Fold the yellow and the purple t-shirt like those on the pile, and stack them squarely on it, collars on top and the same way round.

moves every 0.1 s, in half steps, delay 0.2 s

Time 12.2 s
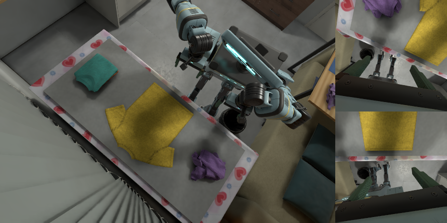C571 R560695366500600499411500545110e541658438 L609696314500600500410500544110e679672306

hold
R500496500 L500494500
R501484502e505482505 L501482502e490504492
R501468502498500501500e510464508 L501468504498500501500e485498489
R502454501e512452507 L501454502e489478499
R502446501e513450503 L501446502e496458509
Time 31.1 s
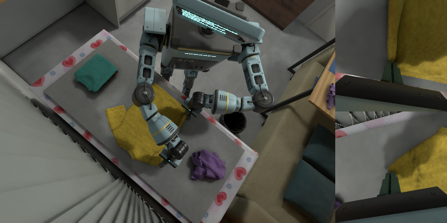C571 R540763254479594473422500562003e506697329 L577765330497600496422500563004e652689328

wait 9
R493498504499502498500 L499502502499500498500
R489486507499502496500 L497498503497500497500
R486468510496500493500 L495492505497500495500
R483456513493498489500 L495486505494500493500
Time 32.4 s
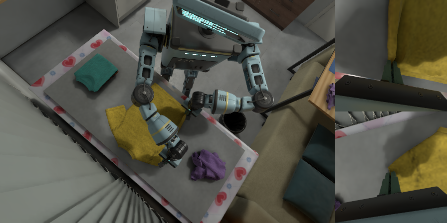C571 R539763254479594473422501563003e505697329 L577765330498600495422501563004e652689327

R481456515493500489500 L493486506494500493500
R480460518493500489500 L493486506494500493500
R478462518493500489500 L493486506494500493500
R474464519495500489500 L493488506494500491500
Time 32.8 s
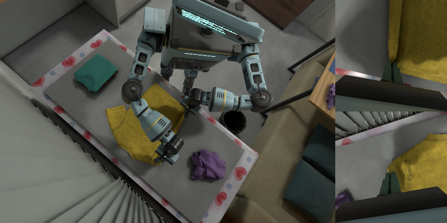C571 R536754257486594468422509562003e494693331 L575762331502600491422507562004e648687327

R473466522495500489500e441480521 L492488508494500491500
R471470524495500489500 L492488508494500491500
R467474525493500489500 L490490509496500493500
R467474525493500487500 L490490509496500493500
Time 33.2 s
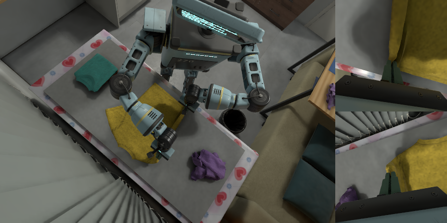C571 R530746262494593464423518561003e481689335 L574759333508599486423515562004e643684327

R466484527495498489500 L488492509494500491500
R464488528493498489500 L488494509492500492500
R462490530493500489500 L488496509494500493500
R462494530493500487500 L490498509494500493500
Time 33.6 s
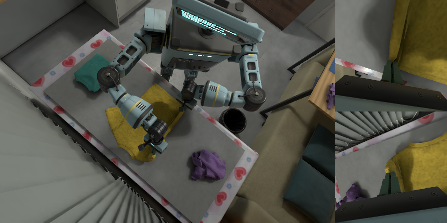C571 R523741268501591459425528560003e468688342 L571757335514597482424522561004e636681327

R464500530495500487500 L490498509494500491500
R464504528495500489500 L490500509494500491500
R471506522496500491500 L490500509496500493500
R480508518496500493500 L493500506497500495500
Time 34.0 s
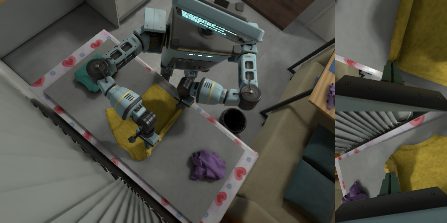C571 R515740274509589455428537558003e456689352 L569757337519596478425529560004e630680328

R490506509
hold
hold
hold
